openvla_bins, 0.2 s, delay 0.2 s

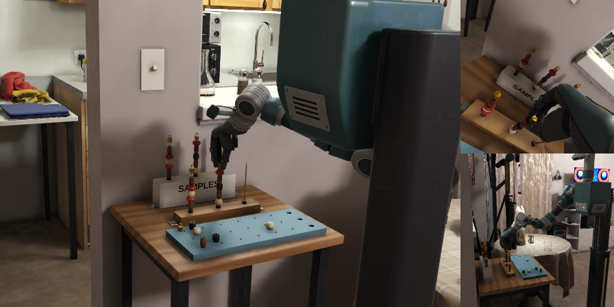R -24 26 1492, -7 95 31, -51 -30 81, 3, tips 15 37 124, 24 56 126, 6 55 125, -10 42 60, -21 40 54. Base. Camera 574, 5 -96 -26

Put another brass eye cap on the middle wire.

128 131 129 128 128 128 0 129 132 127 127 126 127 128 125 127 128 128 126 127 129 127 128 128 128
